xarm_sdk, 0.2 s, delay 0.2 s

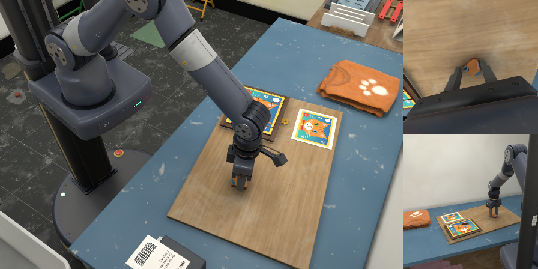R 581 100 34, 0 0 -100, 47 -88 0, 46. Base. Camera 844 -360 798, -44 49 -75, 75 67 0
arm.set_servo_cartesian([580.8, 99.6, 34.1, 179.8, -0.2, 28.2])
arm.set_gripper_position(354)
base.move(0.0, 0.0, 0.0)

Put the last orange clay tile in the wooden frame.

arm.set_servo_cartesian([581.0, 99.5, 34.2, 179.8, -0.1, 28.7])
arm.set_gripper_position(269)
base.move(-0.2, 0.0, 0.0)
